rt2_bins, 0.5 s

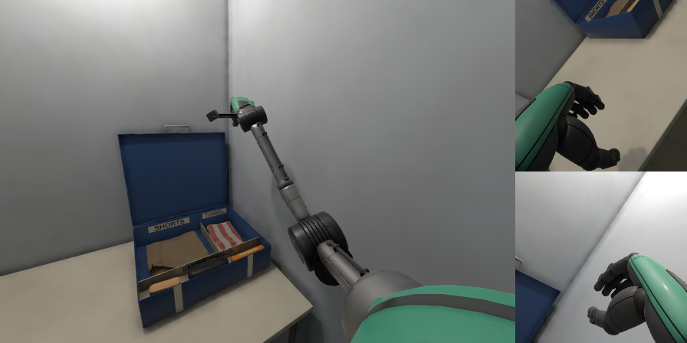R 696 -489 641, 78 -39 -50, 44 -23 87, 24, tips 15 27 124, 21 66 125, 4 66 125, -13 67 122, -28 69 109. L 492 228 135, 11 -6 -99, -82 56 -13, 62, tips 15 -8 124, 21 -85 126, 4 -86 125, -13 -86 122, -28 -88 109. Base. Head -42 14. Camera 96 -63 658, 71 -65 -28, -67 -74 4

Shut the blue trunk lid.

0 128 128 128 128 128 128 190 128 128 128 128 128 128 128 128 128 128 128 128 128 128 128 128 128 128 128 128 128 89 128 128 128 128 128 128 128 128 128 128 128 128 128 128 128 188 104 151 128 128
